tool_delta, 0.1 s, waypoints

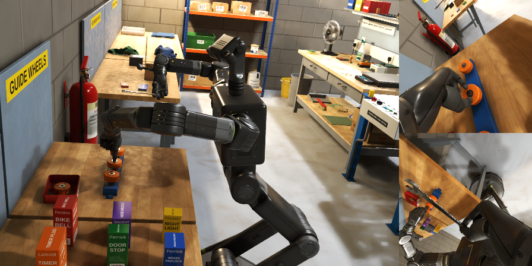R -144 557 1870, 10 0 -99, 0 100 0, 0, tips 16 40 124, 17 50 125, 6 45 63, -10 43 56, -22 42 51. L -260 701 1470, 0 100 -1, 25 -1 -97, 12, tips 15 -28 124, 15 -66 125, 7 -44 73, -10 -40 66, -21 -39 59. Base. Camera 782, 4 36 93, 100 -10 0

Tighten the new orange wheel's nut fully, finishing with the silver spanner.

R500500500500500500500t502530485i506470483m500500500r500499500l500500500 L501500500501500445501t500500500i499500500m500500499r500501499l500500500 B499500500
